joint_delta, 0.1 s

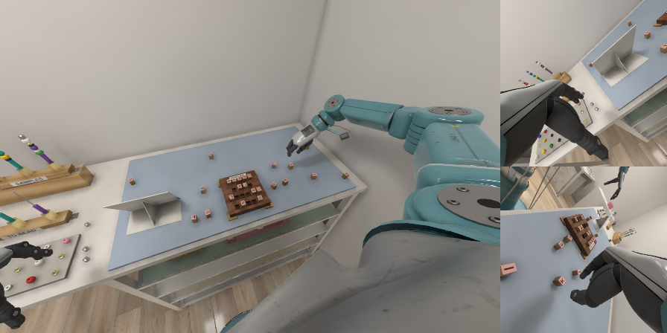R joints 71 77 -80 67 132 -66 -111, 464 -508 91, 28 -4 -96, 17 98 1, 16, tips 15 25 124, 15 69 126, 7 43 74. L joints -37 122 25 135 48 -42 80, 427 256 161, 0 0 -100, -98 20 0, 96, tips 15 12 123, 21 -106 124, 4 -106 125. Torso joints 333. Base. Head -35 45. Camera 126 -47 552, 58 -41 -71, -57 -82 0

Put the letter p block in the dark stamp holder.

R457540516502527651539499t500500500i500500500m499500499 L500500500500500500500500 B500500500 E501500
